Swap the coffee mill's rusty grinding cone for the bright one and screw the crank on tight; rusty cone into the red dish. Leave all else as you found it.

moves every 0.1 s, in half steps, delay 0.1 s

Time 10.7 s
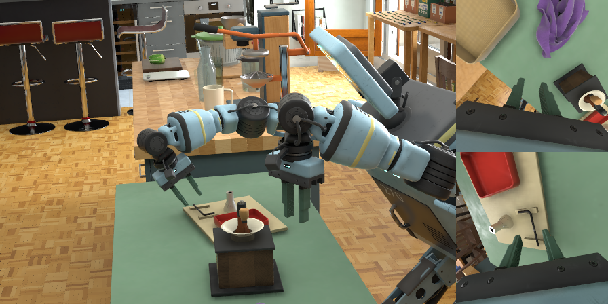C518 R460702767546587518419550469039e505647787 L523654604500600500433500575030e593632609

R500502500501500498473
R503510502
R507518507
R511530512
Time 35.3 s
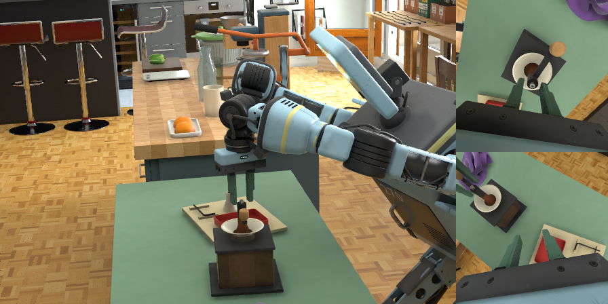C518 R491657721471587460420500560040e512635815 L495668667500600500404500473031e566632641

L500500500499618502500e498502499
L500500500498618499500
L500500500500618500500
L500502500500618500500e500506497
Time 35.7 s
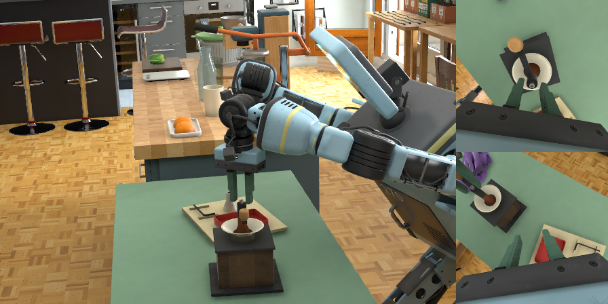C518 R491656721471587460420500560040e512635815 L495668667500600500425500566031e565634641

L500500500499618502500
L500498500499618502500
L500500500500610500470e498506499
L500500500500570500500
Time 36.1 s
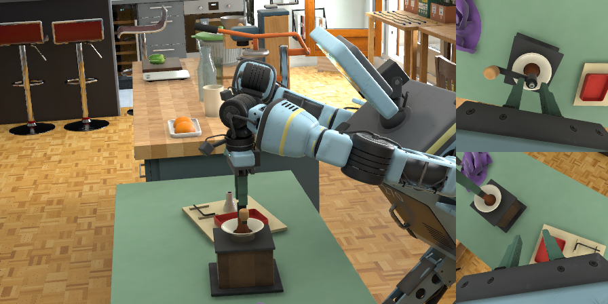C518 R491657721471587460420500560040e512635815 L495668667500600500493500600031e565635640

L500500500
hold
hold
hold
L500500500500492500500
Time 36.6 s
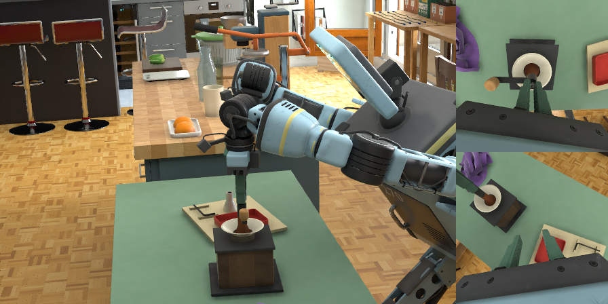C518 R491657721471587460420500560040e512635815 L495668667500600500513500599009e565635640

L500500500500450500500
L500500500500406500500
L500500500501386498500e506490502
L500500500501382498500
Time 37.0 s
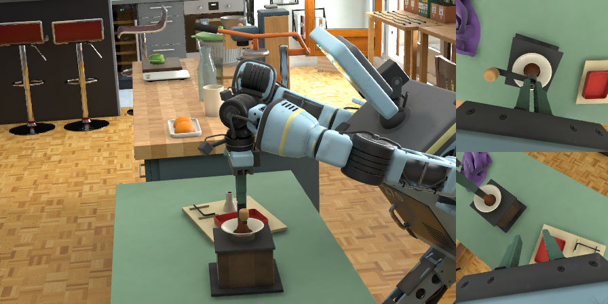C518 R491657721471587460420500560040e512635815 L495668667500600500467500594009e565634640

L500500500500382500500
L500500500500382500500e502494501
L500500500500380500500
L500500500500380500500e503490502
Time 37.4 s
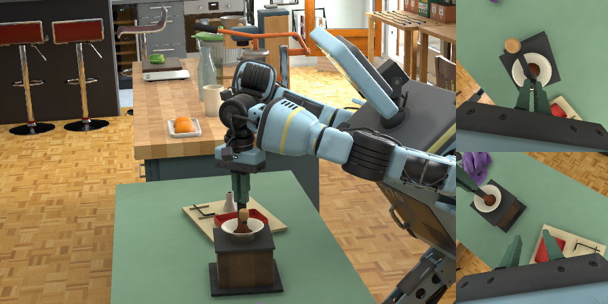C518 R491657721471587460420500560040e512635815 L495668667500600500410500543009e565633640

L500500500501382498500
L500500500501382498500e502492504
L500500500500382500500
L500500500500382500500e506488502
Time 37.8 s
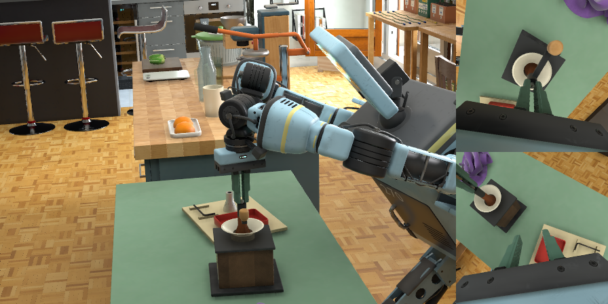C518 R491657721471587460420500560040e512635815 L495668667500600500410500456009e566631641

L500500500500382500500
L500500500501380498500
L500500500501380498500e504488505
L500500500500382500500
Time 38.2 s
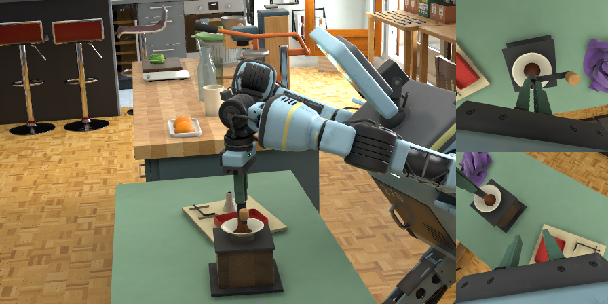C518 R491657721471587460420500560040e512635815 L495668667500600500478500402009e566629642

L500500500500382500500
L500502500500382500500e505488503
L502502501500382500500
L500502500500382500500e507486505
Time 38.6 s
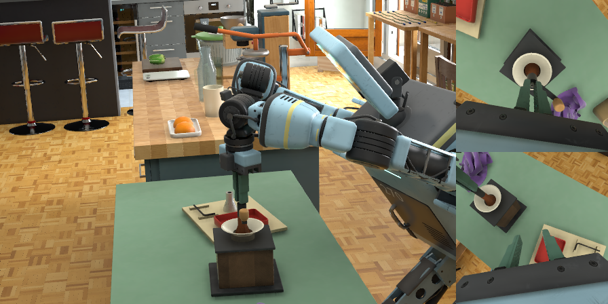C518 R491657721471587460420500560040e512635815 L495668667500600500562500422009e567626642

L500502500501382498500
L500502500501380498500
L502502501500380500500e505484506
L502502501500382500500
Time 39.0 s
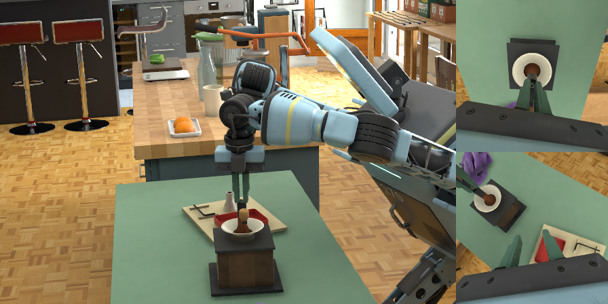C518 R491657721471587460420500560040e512635815 L495668667500600500600500500009e568624643

L502502501500382500500e506484509
L502502501501390498500
L502502501501432498500
L502502501500476500510
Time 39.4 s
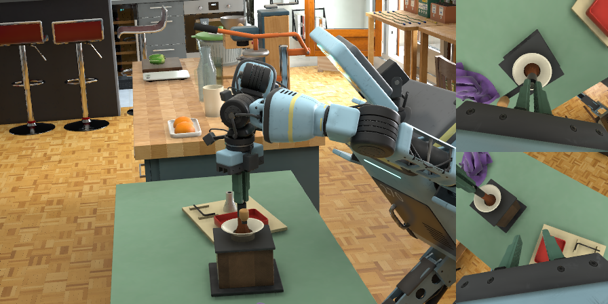C518 R491657721471587460420500560040e512635815 L495668667500600500564500577009e570621645

L502502501500496500509
hold
hold
hold
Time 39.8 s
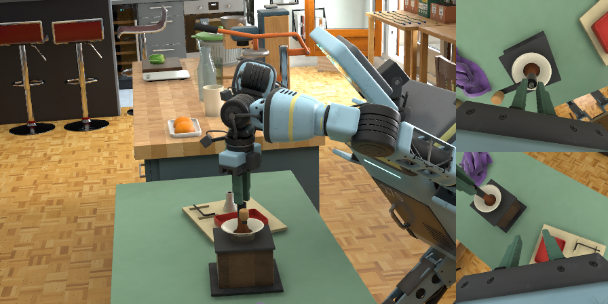C518 R491657721471587460420500560040e512635815 L496668667500600500555500583018e570620645

hold
L500500500500550500512e498502499
L500500500500600500500
L498500499500616500500
L498500499500618500500e496512495
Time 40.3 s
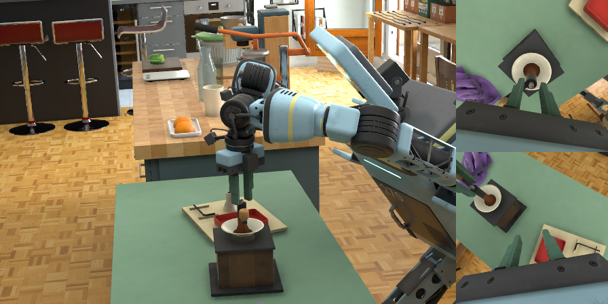C518 R491656721471587460420500560040e512635815 L496668667500600500582500558030e569621644

L500500500499620502500
L502498501499618502500
L500500500500618500500e493514495
L498500499500618500500
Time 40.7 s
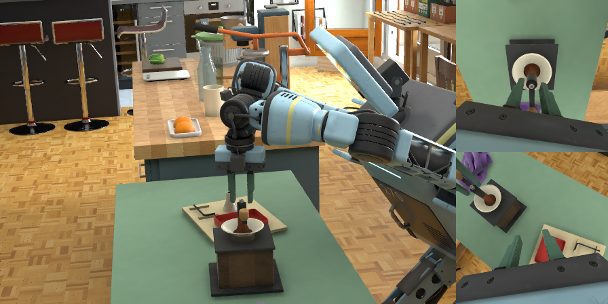C518 R491656721471587460420500560040e512635815 L495668667500600500596500473030e568625643

L500500500500618500500
L500500500500618500500e497510498
L500500500499620502500
L500500500499620502500
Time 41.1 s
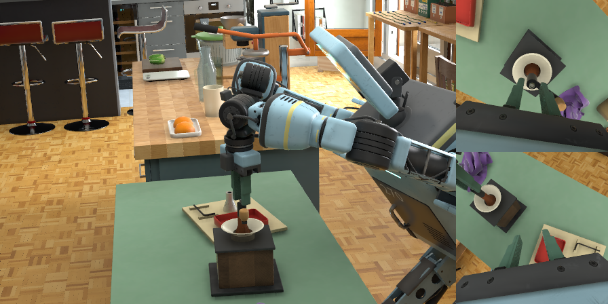C518 R491657721471587460420500560040e512635815 L495668667500600501539501408030e567627642

L500502500500618500500e496508499
L500500500498618499500
L502498501499620502500
L500500500499620502500e498508496
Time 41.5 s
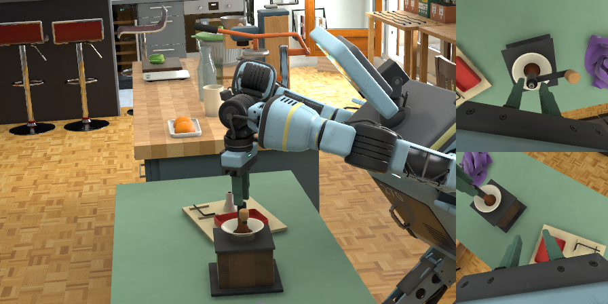C518 R491657721471587460420500560040e512635815 L495668667500600500442500418030e566630641

L498502499500618500500
L499500502500618500500
L500500500499618502500e497506498
L501500498499618502500
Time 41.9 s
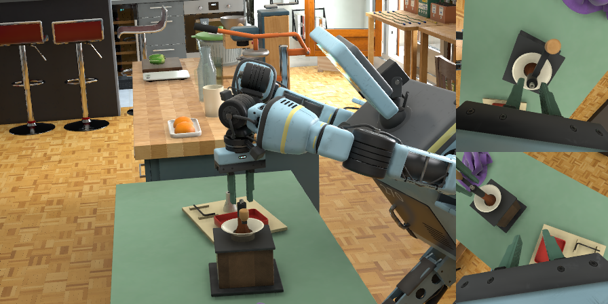C518 R491657721471587460420500560040e512635815 L495668667500600500401500483030e565632641

L500500500499618502500e500504497
L500500500500618500500
L500500500498620499500
L500500500499620502500e500504497
